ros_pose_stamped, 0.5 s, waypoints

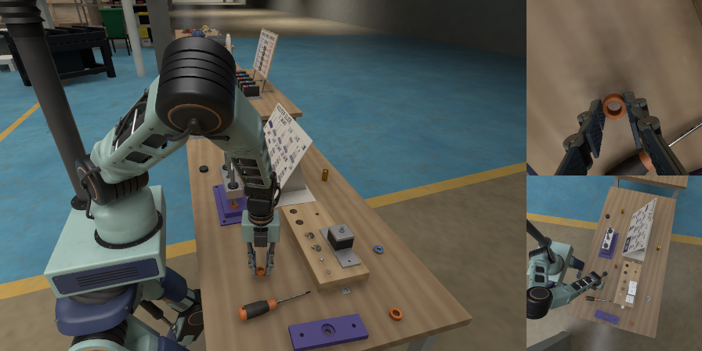R 339 -43 40, 0 0 -100, 96 -27 0, 27. Base. Camera 194 -592 699, 22 82 -53, 96 -26 0
pose: {position: {x: 0.3393, y: -0.0426, z: 0.0404}, orientation: {x: 0.797, y: 0.604, z: 0.000, w: 0.002}}
gripper: {position: 0.0271}
base: {forward: 0.0000, left: 0.0000, turn_left: 0.000}

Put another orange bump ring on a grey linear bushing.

pose: {position: {x: 0.3358, y: 0.0018, z: 0.1717}, orientation: {x: 0.797, y: 0.604, z: -0.001, w: 0.001}}
gripper: {position: 0.0161}
base: {forward: -0.0001, left: 0.0002, turn_left: 0.000}
